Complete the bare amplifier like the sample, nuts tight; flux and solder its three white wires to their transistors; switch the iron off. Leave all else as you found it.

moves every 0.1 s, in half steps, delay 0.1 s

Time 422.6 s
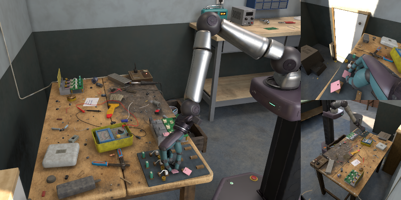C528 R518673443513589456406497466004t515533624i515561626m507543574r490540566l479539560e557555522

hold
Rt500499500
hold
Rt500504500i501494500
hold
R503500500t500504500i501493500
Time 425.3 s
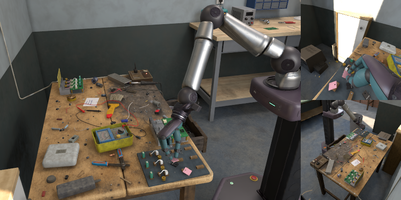C528 R517659449519590460412498453001t514534624i516556626m507545565r490542558l478542553e564554542

R476460627512418510500
R475470637511412512500
R478482639508408512500
R482494635507406514500
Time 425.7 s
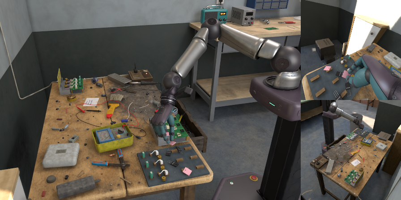C528 R514653468527593477439498421001t514534624i516556626m507545565r490542558l478542553e571576565

R484504633505406515500
R486514630504406514500
R488522622504412514500
R490528610502420513500
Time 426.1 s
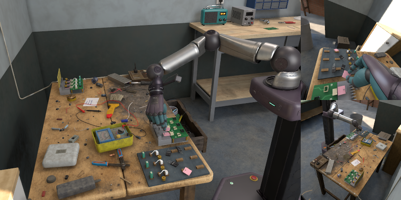C528 R511654490527596494484498401001t514534624i516556626m507545565r490542558l478542553e570586566

R493530589502434510500
R494530569501450508500
R498526543502466504500
R499520523e492518488
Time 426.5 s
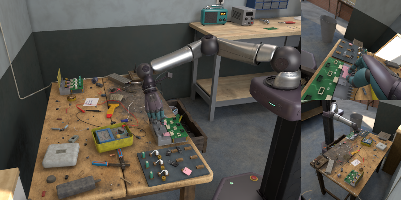C528 R509658503522598502516498401001t514534624i516556626m507545565r490542558l478542553e568589564

R502510510502492501500
hold
hold
R501500498
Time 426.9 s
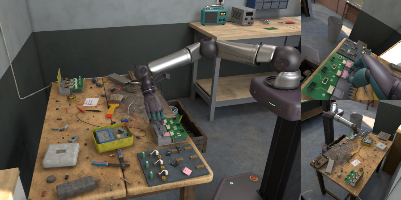C528 R509661507521598504524499403001t514534624i516556626m507545565r490542558l478542553e567591563

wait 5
R503498497
hold
hold
hold
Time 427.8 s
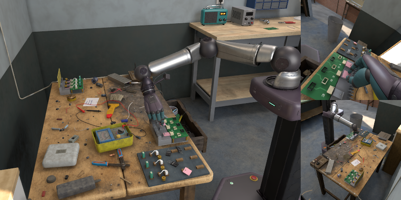C528 R509661506521598504524499403001t514534624i516556626m507545565r490542558l478542553e567591563

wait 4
R504502501500508503500
R506504500502516504500
R507504501502516504500
hold
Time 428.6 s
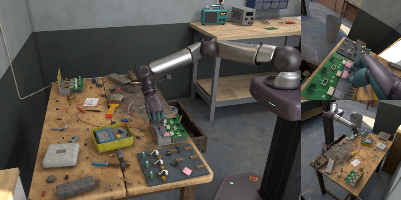C528 R509661506520598504519500402001t514534624i516556626m507545565r490542558l478542553e568591564

hold
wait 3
R501500498
R500504500
R500506500
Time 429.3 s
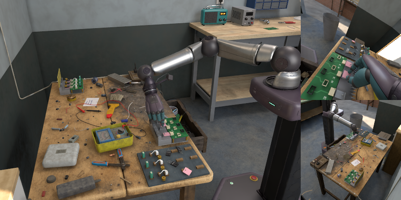C528 R509662506519598503516500401001t514534624i516556626m507545565r490542558l478542553e570591566

R500510500
R503510500
R503512500
R503498500
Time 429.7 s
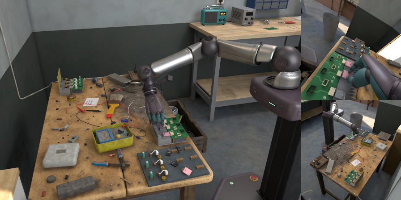C528 R509663506519598503516500401002t515534624i516556626m507545565r490542558l478542553e569591565

hold
hold
hold
hold
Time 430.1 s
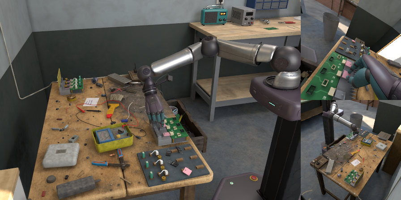C528 R509662506519598503516500401002t514534624i516556626m507545565r490542558l478542553e569591565

hold
R501492498
R501486498
hold
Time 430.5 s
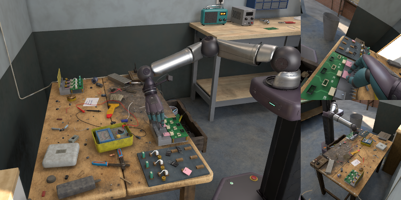C528 R509662506519598503516500401002t514534624i516556626m507545565r490542558l478542553e569591566

R503490500
hold
hold
hold
